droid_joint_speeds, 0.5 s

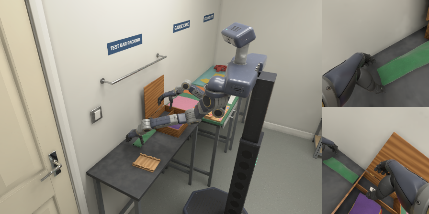R joints 1 18 -12 102 9 -71 4, 541 -91 1022, 16 16 -97, 96 19 19, 73, tips 15 3 124, 21 90 126, 4 91 125, -13 91 122, -27 91 109. L joints -34 43 81 63 -10 -50 -43, 606 198 849, 3 -17 -99, -100 -3 -3, 85, tips 15 3 125, 21 -97 125, 4 -97 125, -13 -98 121, -28 -98 106. Torso joints 707. Base. Camera -185 1228 1831, 44 -76 -48, -86 -50 1

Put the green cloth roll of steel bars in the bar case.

[-0.23, 0.12, -0.09, -0.31, -0.25, 0.12, 0.40, 0.22, 0.000, 0.000, 0.000, 0.000, 0.000, 0.000, 0.000, 0.000, 0.000, 0.000, 0.000, 0.000, 0.000, 0.000, 0.000, 0.00, -0.01, 0.03, -0.02, 0.09, -0.02, -0.01, 0.11, 0.000, 0.000, 0.000, 0.000, 0.000, 0.000, 0.000, 0.000, 0.000, 0.000, 0.000, 0.000, 0.000, 0.000, 0.000, 0.000, 0.000, 0.000, 0.000]
